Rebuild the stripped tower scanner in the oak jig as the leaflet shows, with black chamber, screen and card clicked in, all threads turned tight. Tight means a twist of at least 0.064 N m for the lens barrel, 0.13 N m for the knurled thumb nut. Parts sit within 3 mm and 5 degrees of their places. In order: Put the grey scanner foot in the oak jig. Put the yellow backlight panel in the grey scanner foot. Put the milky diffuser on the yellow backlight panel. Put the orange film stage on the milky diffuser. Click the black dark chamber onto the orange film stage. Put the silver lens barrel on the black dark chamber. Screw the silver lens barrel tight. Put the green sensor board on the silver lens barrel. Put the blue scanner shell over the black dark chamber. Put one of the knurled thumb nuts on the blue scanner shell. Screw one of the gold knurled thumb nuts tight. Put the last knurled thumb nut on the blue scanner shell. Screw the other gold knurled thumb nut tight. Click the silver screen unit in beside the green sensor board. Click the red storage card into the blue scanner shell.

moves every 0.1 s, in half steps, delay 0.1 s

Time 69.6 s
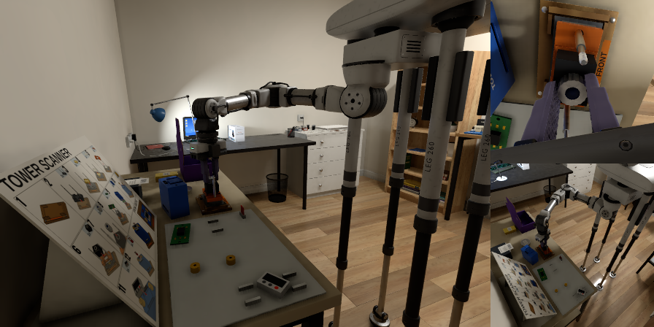C514 R470567450501600499582500557027e530499517

R500500500500602500500
R500500500500602500500
R500500500500604500500
R500502500500604500500
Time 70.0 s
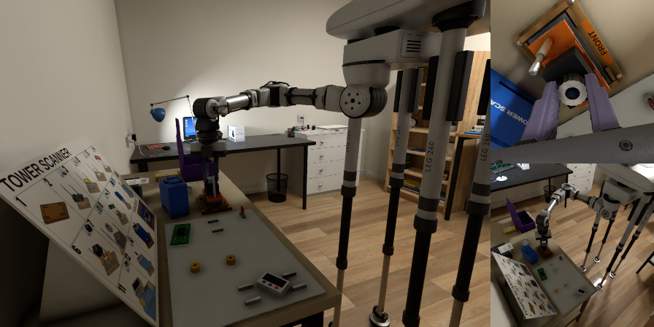C514 R470567450500600499599500485027e530498517

R500502500500602500500e500502500
R500502500500602500500
R500502500500604500500
R500502500500604500500
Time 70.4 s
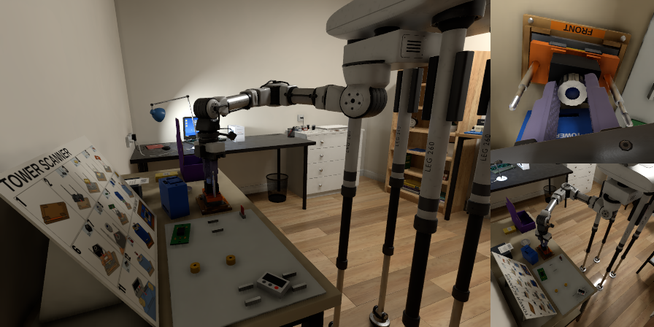C514 R470567450499600499561500420027e530498517

R500500500500602500500
R500502500500602500500
R499502498500602500500
R499502498500604500500e497498497
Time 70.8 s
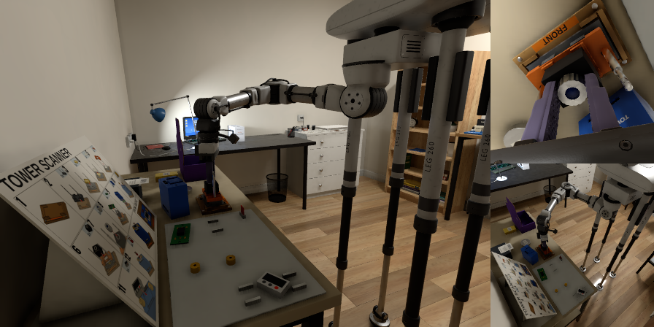C514 R470567450499600500488500401027e530495516

R500502500500604500500
R500502500500602500500
R500502500500602500500
R500502500500602500500
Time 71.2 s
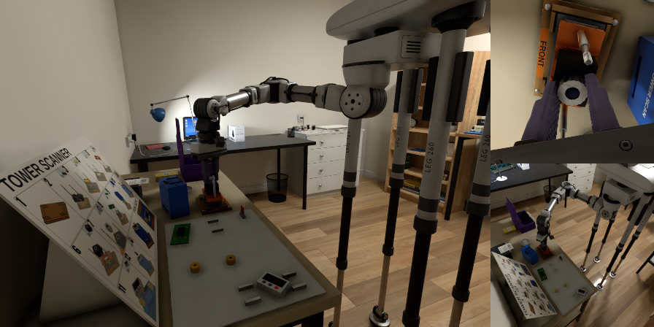C514 R470567450499600501422500437027e530494516

R500502500500602500500e497496497
R500502500500602500500
R500502500500594500500
R500502500500560500500
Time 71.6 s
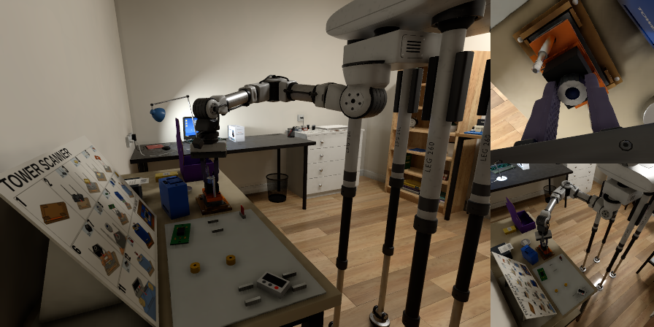C514 R470567450500600501400500508027e529492515

R500502500500524500500
hold
hold
R500502500500500500510
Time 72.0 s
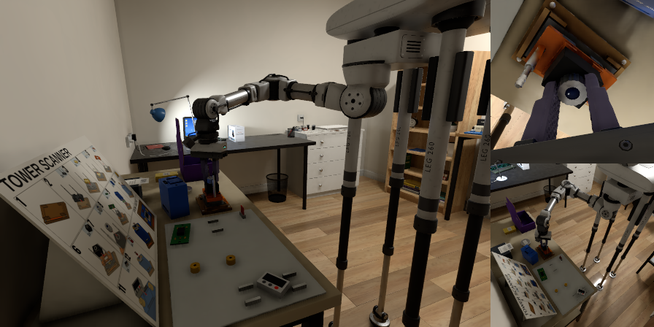C514 R470567450500600501407500535027e529491515

R500502500500500500509
hold
hold
hold
hold
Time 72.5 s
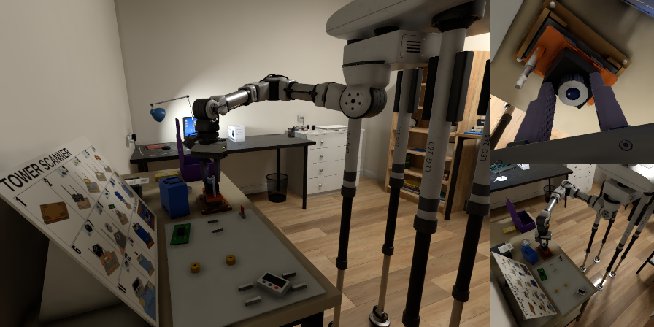C514 R470568450500600501407500536036e529492515

R500498500500492500500
R500498500500456500500
R500500500500418500500
R500500500500400500500
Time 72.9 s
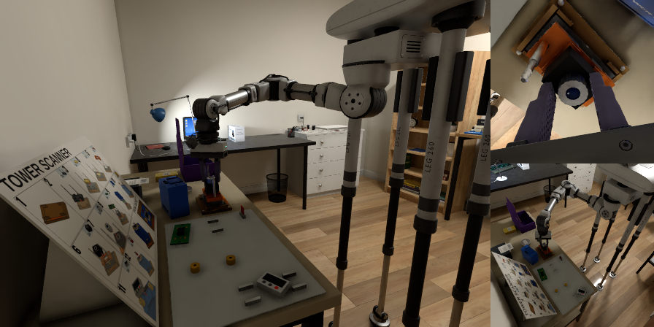C514 R470568450500600501401500514036e529492515

R500498500500398500500e501516504
R500498500500398500500
R500500500500398500500
R500500500500396500500
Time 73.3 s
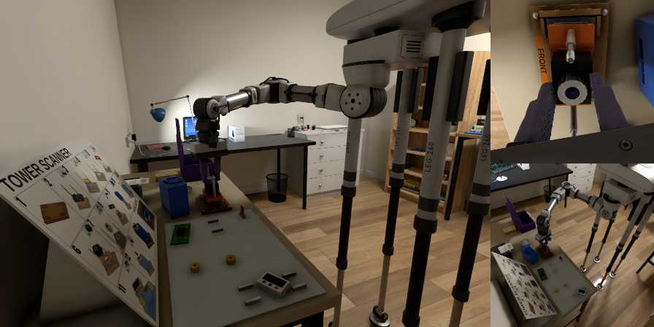C514 R470567450499600501419500442036e530494516

R501500502500396500500
R501500502500398500500
R500500500500398500500
R500500500500396500500
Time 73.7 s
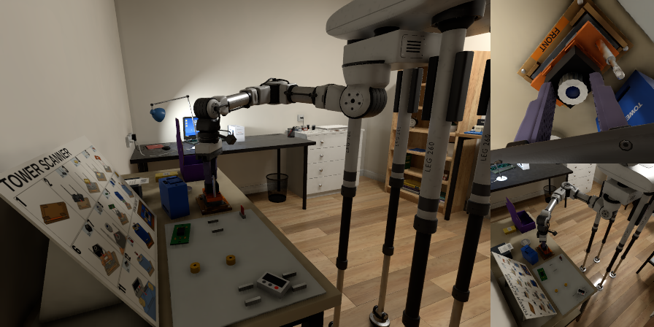C514 R470567450499600500492500400036e530496516

R500500500500396500500
R500500500500398500500
R500500500500398500500
R501500502500398500500
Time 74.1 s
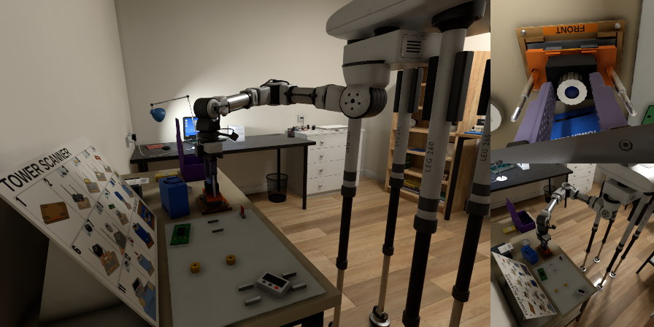C514 R470567450499600499556500417036e530497517

R501500502500398500500
R500500500500396500500
R500500500500396500500
R498500501500398500500
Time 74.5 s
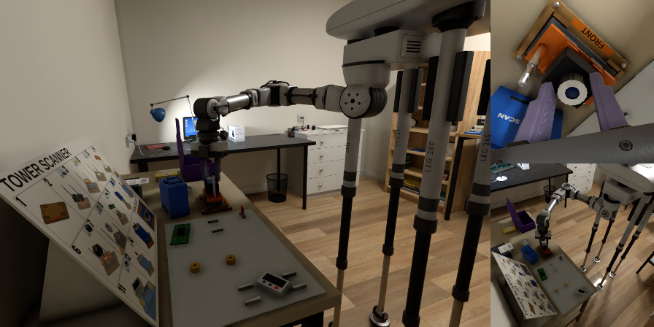C514 R470567450500600499598500479036e531498517

R498500501500398500500
R499500498500398500500
R499500498500398500500
R500500500500396500500e498512499
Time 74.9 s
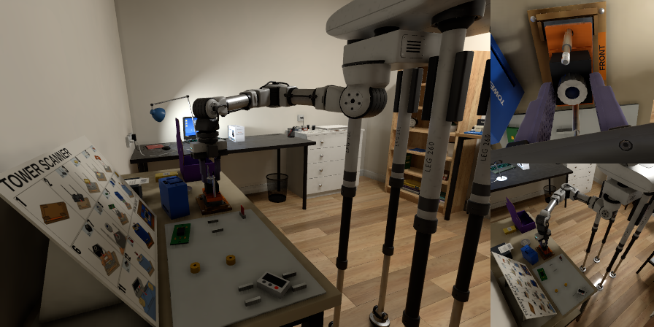C514 R470567450501600499585500553036e530499517

R500500500500404500500
R500500500500440500500
R500500500500478500500
hold
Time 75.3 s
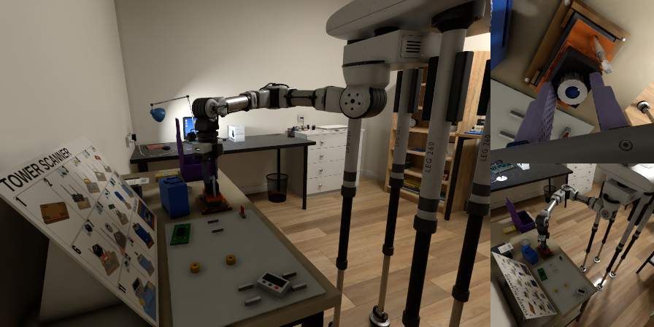C514 R470567450501600499544500590036e530500517

hold
R500500500500500500495
hold
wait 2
R500500500500502500495
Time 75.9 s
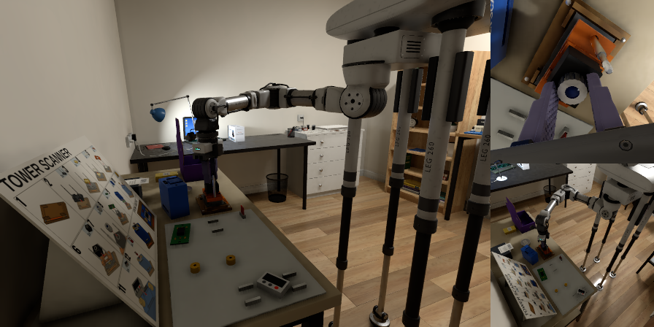C514 R470567450501600499544500590031e530500517

hold
R500500500500500500495
hold
R500502500500506500500
R500502500500542500500
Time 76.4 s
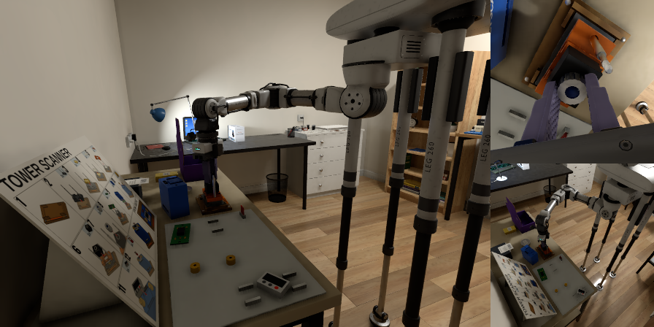C514 R470567450501600499545500590027e530500517

R500502500500582500500
R500502500500600500500
R500502500500602500500
R500502500500602500500
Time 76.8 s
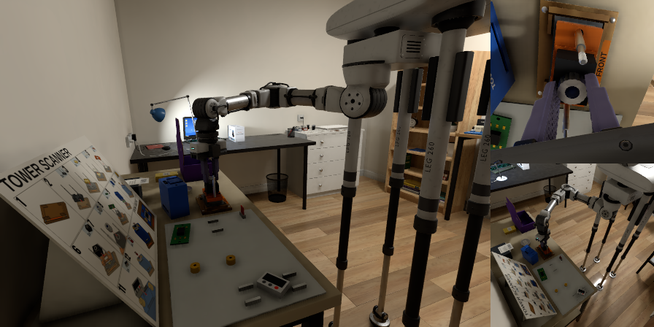C514 R470567450501600499587500549027e530499517

R500502500500602500500e503502503
R500502500500604500500
R500502500500604500500
R500502500500602500500
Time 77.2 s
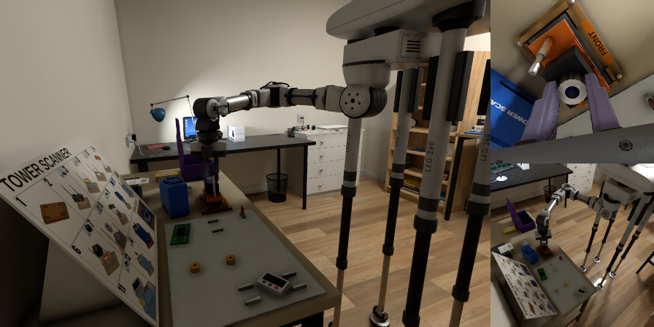C514 R470567450500600499599500485027e530499517

R500502500500602500500
R500502500500602500500
R500502500500604500500
R500502500500604500500
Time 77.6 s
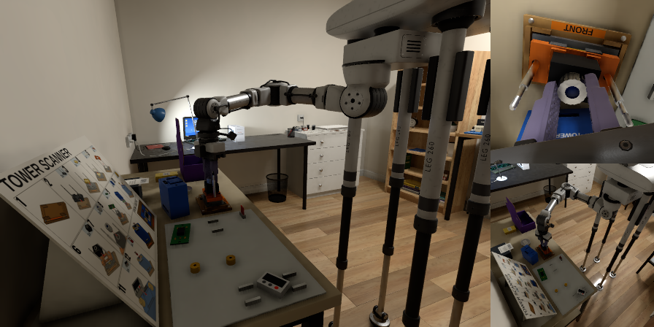C514 R470567450499600500553500415027e530497517

R500502500500602500500e500500500
R500502500500602500500
R500502500500604500500
R500502500500604500500
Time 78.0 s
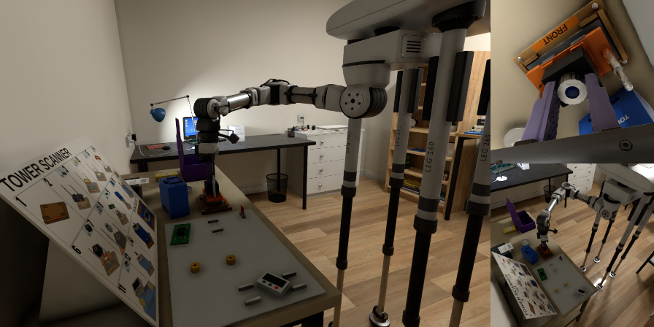C514 R470567450499600500488500401027e530496516

R500502500500602500500
R500502500500602500500
R500502500500602500500e497498497
R500502500500604500500
